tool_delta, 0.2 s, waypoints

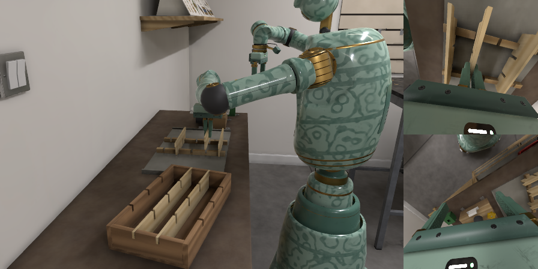R 261 249 1498, 0 100 0, -45 0 -89, 110. L 26 424 1225, 0 100 0, -99 0 14, 5. Base. Camera 497, 0 33 94, 100 0 0

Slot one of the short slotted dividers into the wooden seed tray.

R500500500 L507501454500500499495 B500500500
